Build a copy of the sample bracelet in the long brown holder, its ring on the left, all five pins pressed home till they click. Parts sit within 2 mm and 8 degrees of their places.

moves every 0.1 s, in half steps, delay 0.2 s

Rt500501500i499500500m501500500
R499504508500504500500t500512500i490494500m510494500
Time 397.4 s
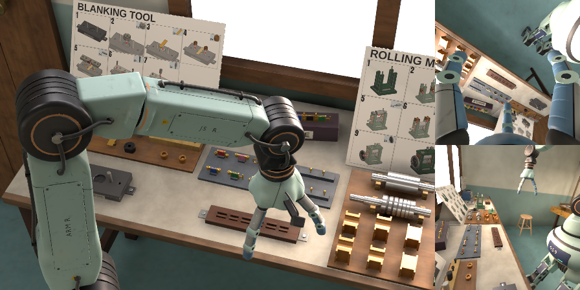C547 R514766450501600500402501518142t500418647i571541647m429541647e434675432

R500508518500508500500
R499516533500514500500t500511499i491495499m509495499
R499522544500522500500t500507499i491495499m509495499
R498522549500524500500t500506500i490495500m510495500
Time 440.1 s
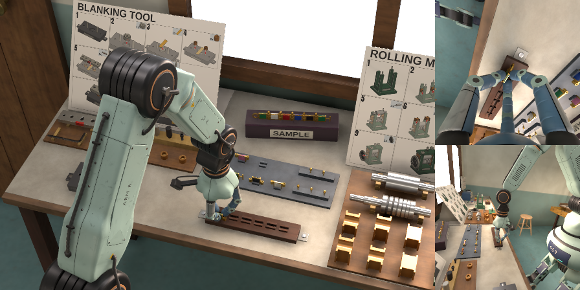C547 R485833511500600500539500592007t500489648i510506647m490506647e458697473

Rt500512492i487491490m514491490
Rt500518489i483488486m519488486
Ri486489489m516489488
Rm515489489
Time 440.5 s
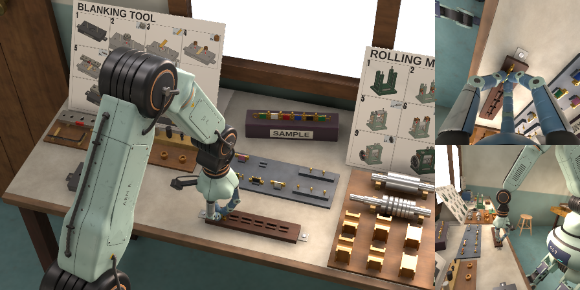C547 R485833511500600500539500592001t500490646i506505645m494505645e458697473

hold
R500498500i486489489m514488489
R500488500
R500478500
R503468503499496501500i487488490
R504466507496492501500
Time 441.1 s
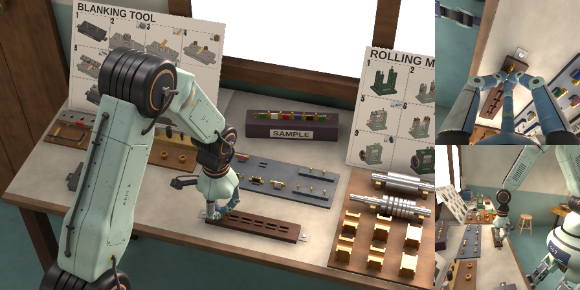C547 R485832511500600500539500592000t500490646i506505645m494505645e457697472

R508486512494490502500m513487490
R509510513493488504500
R506518510494490502500
R501518504
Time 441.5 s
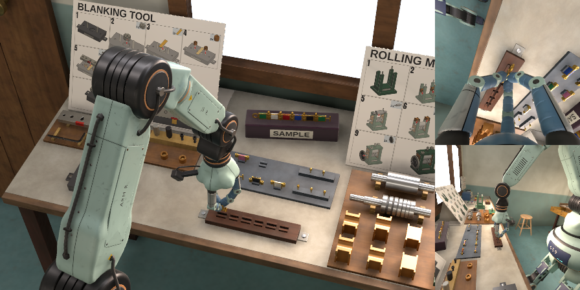C547 R486827513498600497533503594000t500490646i506504645m494505645e457696472

R500512500i488487489
R500506500
hold
Ri488487490m512486490
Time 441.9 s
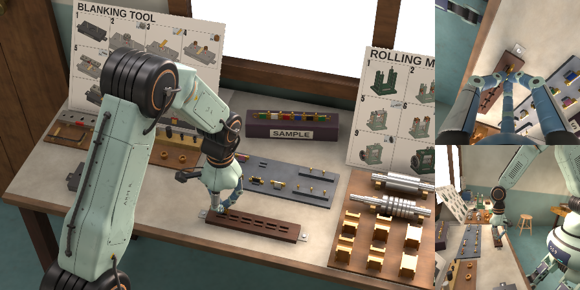C547 R487830514498600495530505595000t500490646i506504645m494505645e458698474

hold
hold
R500504500
R500508500
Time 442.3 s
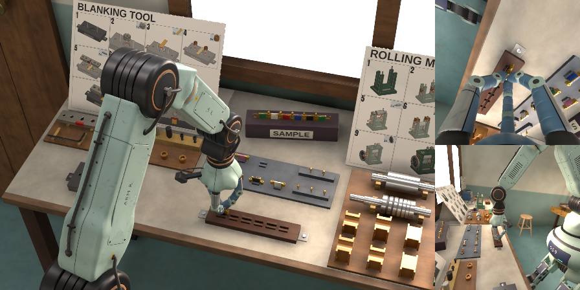C547 R487830514498600495530505595000t500490646i506504645m494504645e458698474

R500510500t500518490i489487491m511486490
R500508500
R500508500
R500510500
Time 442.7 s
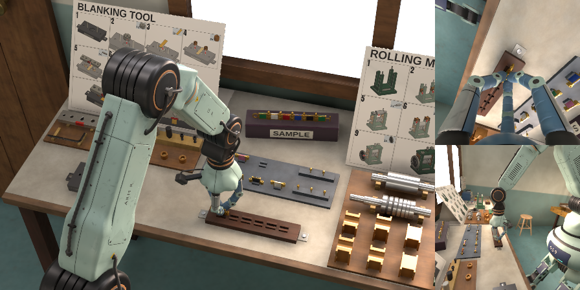C547 R487832514498600495530505595000t500490647i506504645m494504645e459699475

R499508499
R499504499
Rt500518489i490486491m510486491
hold
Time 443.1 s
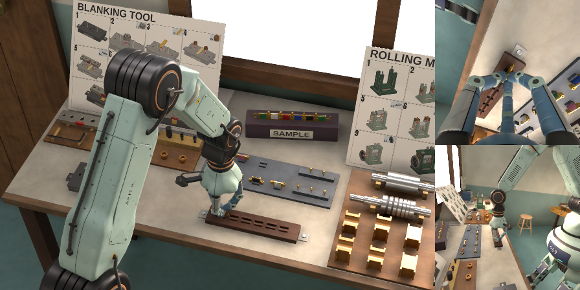C547 R487833514498600495530505595000t500490647i506504645m494504645e459700475

hold
Rt500510495i495493496m505493496
Rt500500501i499500500m501500500
Rt500498500i502501500m498501500
Rt500496500i504502500m496502500
Rt500497499
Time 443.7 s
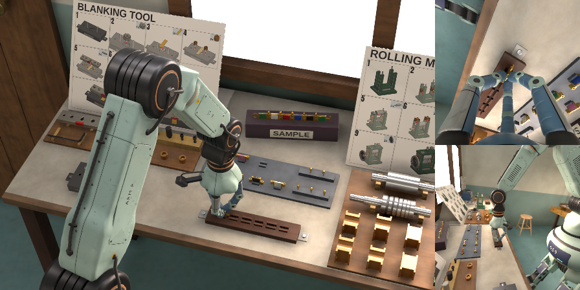C547 R487833514498600495530505595003t500488648i506505645m493505646e459700475

hold
hold
Ri502501501m498501501
R501494501i502501501m498501501
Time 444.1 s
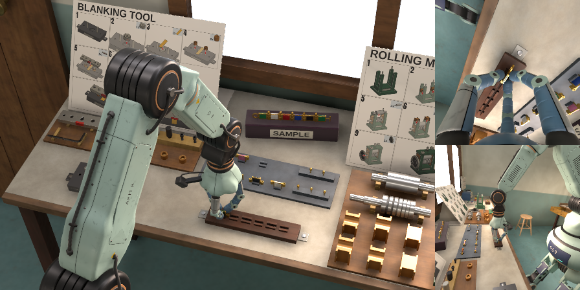C547 R487834513498600495530505595010t500485647i510506645m490506645e459700475

R501482501i502501501m498501501
R501472513i502500501
R499466533501500499500m499500500
R499474562i501500500
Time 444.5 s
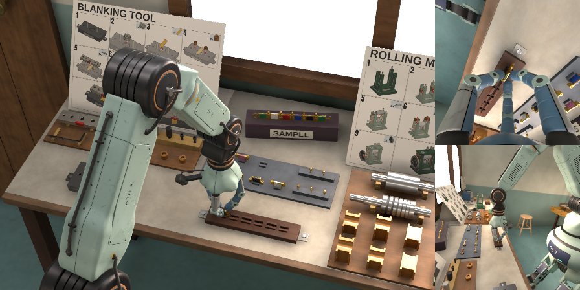C547 R487830515498600495530505595012t500485647i512507646m488507646e458699474

R499488586501502499500m499500500
R500498602504502499500
R498502606
R499502605504500499500
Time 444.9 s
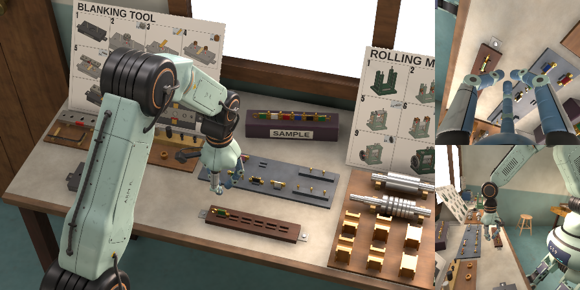C547 R487827529499600496531504595013t500485647i512507646m488507646e457701477

R499500605504502499500
R499502595504502499500
R500504578504500499500
R500506554
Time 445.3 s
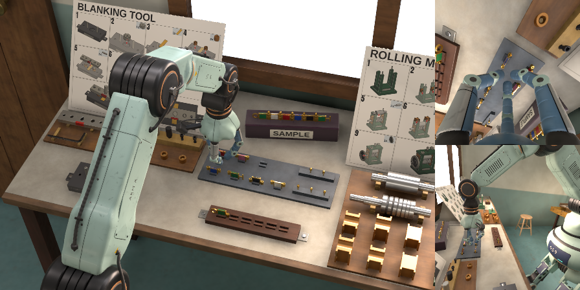C547 R487826552500600498532502595013t500485647i513507646m487507646e458712487

R500510527503500500500
R499510508
hold
R500502500
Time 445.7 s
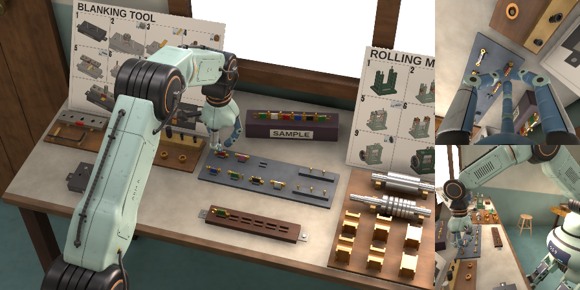C547 R487828562500600500532500595013t500485647i513507646m487507646e458721493

hold
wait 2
R500506500
R501514501
R500520503
